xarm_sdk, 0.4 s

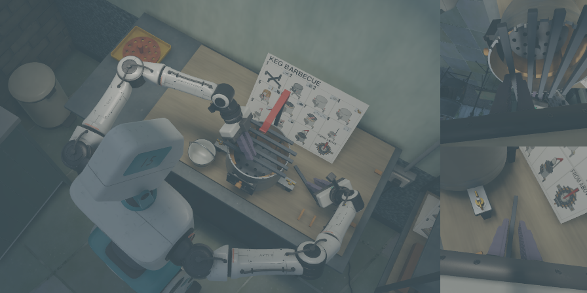R 584 -342 84, 21 54 -82, 94 -35 1, 22. L 454 -120 261, -8 -59 -80, 97 16 -21, 12. Base. Camera -79 -371 1683, 31 23 -92, 65 -76 3
right.set_servo_cartesian([584.5, -342.4, 83.8, 179.6, -35.1, 69.6])
right.set_gripper_position(143)
left.set_servo_cartesian([453.6, -120.1, 260.5, -165.7, 33.9, 107.2])
left.set_gripper_position(77)
base.move(0.0, 0.0, 0.0)

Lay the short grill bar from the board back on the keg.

right.set_servo_cartesian([584.2, -342.4, 59.6, 179.6, -35.1, 69.6])
left.set_servo_cartesian([454.7, -118.3, 250.9, -165.4, 34.3, 106.9])
left.set_gripper_position(0)
